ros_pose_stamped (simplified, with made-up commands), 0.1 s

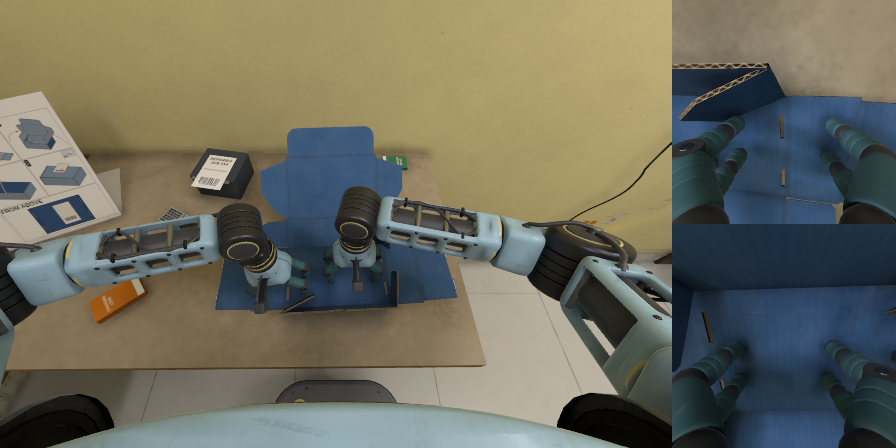R 388 -36 17, 0 0 -100, -3 100 0, 78, tips 19 -47 131, 19 47 131, -19 47 131, -19 -46 131. L 348 113 27, 1 -14 -99, -3 99 -14, 76, tips 19 47 131, 19 -46 131, -19 -47 131, -19 47 131. Base. Head 0 56. Camera 122 1 601, 56 0 -83, 0 -100 0
right_pose: {position: {x: 0.3879, y: -0.0359, z: 0.0166}, orientation: {x: -0.015, y: 1.000, z: -0.001, w: 0.001}}
right_gripper: {position: 0.0777}
right_thumb: {thumb_x: 0.0186, thumb_y: -0.0467, thumb_z: 0.1312}
right_index: {index_x: 0.0186, index_y: 0.0473, index_z: 0.1310}
right_middle: {middle_x: -0.0186, middle_y: 0.0471, middle_z: 0.1309}
right_ring: {ring_x: -0.0186, ring_y: -0.0464, ring_z: 0.1313}
left_pose: {position: {x: 0.3481, y: 0.1126, z: 0.0271}, orientation: {x: -0.016, y: 0.997, z: -0.069, w: 0.002}}
left_gripper: {position: 0.0764}
left_thumb: {thumb_x: 0.0186, thumb_y: 0.0468, thumb_z: 0.1309}
left_index: {index_x: 0.0186, index_y: -0.0458, index_z: 0.1311}
left_middle: {middle_x: -0.0186, middle_y: -0.0470, middle_z: 0.1309}
left_ring: {ring_x: -0.0186, ring_y: 0.0468, ring_z: 0.1309}
base: {forward: 0.0000, left: 0.0000, turn_left: 0.000}
head: {pan: -0.002, tilt: 0.976}

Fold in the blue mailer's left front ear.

right_pose: {position: {x: 0.3869, y: -0.0373, z: 0.0068}, orientation: {x: -0.015, y: 1.000, z: 0.003, w: 0.000}}
right_gripper: {position: 0.0783}
right_thumb: {thumb_x: 0.0186, thumb_y: -0.0476, thumb_z: 0.1316}
right_index: {index_x: 0.0186, index_y: 0.0463, index_z: 0.1320}
right_middle: {middle_x: -0.0186, middle_y: 0.0468, middle_z: 0.1311}
right_ring: {ring_x: -0.0186, ring_y: -0.0476, ring_z: 0.1311}
left_pose: {position: {x: 0.3359, y: 0.1043, z: 0.0266}, orientation: {x: -0.016, y: 0.997, z: -0.071, w: 0.002}}
left_gripper: {position: 0.0788}
left_index: {index_x: 0.0186, index_y: -0.0482, index_z: 0.1310}
left_middle: {middle_x: -0.0186, middle_y: -0.0471, middle_z: 0.1305}
left_ring: {ring_x: -0.0186, ring_y: 0.0470, ring_z: 0.1306}
